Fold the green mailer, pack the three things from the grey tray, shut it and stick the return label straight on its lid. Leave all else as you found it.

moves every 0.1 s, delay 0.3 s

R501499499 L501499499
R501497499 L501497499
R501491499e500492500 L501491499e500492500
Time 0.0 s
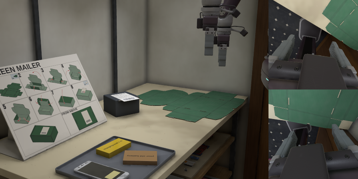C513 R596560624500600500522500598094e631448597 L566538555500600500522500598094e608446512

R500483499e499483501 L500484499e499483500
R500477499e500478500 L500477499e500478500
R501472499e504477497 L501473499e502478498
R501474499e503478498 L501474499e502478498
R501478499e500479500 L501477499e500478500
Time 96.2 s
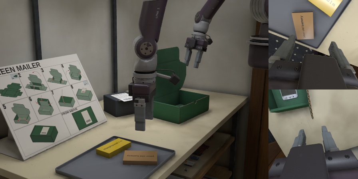C513 R566567647476596485425492566044e614464619 L504586489500600501520499598090e527463490

hold
hold
L501499500500500500500
L501499500
hold
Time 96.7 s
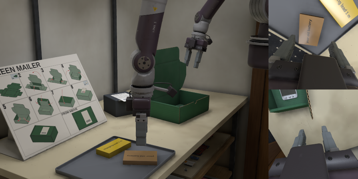C513 R566567647476596485425492566044e614464619 L503592487500600500508500600090e525469489

hold
hold
L502499501
hold
L502498501
hold
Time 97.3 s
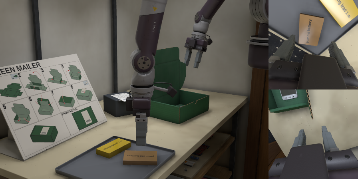C513 R566567647476596485425492566044e614464619 L503592487500600500508500600090e525469489

L501499500
hold
L500504497
L499514493500499500500
L498524491
L498529493
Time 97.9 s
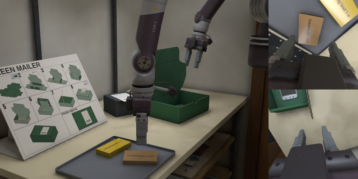C513 R566567647476596485425492566044e614464619 L503592487500600500508500600090e525468489

L499527496
L501520499
L502512500
hold
L501500500
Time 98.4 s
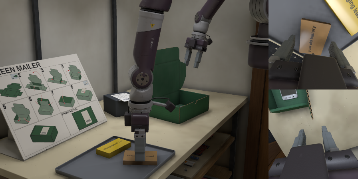C513 R565567647476596485425492566044e614464619 L502604484501600500507500600090e522480486

hold
L501499500500500501472
hold
hold
hold
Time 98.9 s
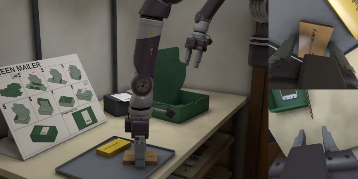C513 R566567647476596485425492566044e614464619 L502607484500600500507500600090e522483486

hold
L501499500500500500490
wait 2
L501484500
L501468501
L502453503
L505447508
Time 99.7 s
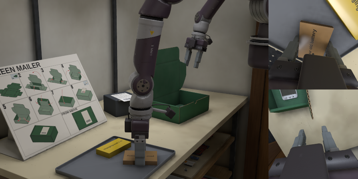C513 R566567647476596485425492566044e614464619 L502607484500600500507500600069e522483486

L511453522500502499500
L516466536500505499500
L520481547500507499500
L523492553500508499500
L524498555501509500500
